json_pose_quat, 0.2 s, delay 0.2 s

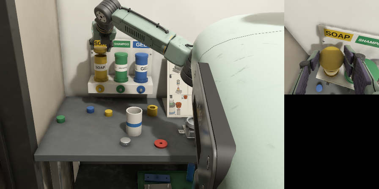R 854 528 269, 68 33 -65, 44 -90 0, 55. Camera -146 216 518, 90 11 -41, 14 -99 4
{"arm": {"position": [0.854, 0.528, 0.269], "rotation": [0.093, -0.886, -0.205, -0.405], "gripper": 0.055}}

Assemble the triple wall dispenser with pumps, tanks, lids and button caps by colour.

{"arm": {"position": [0.854, 0.528, 0.266], "rotation": [0.092, -0.886, -0.205, -0.405], "gripper": 0.043}}
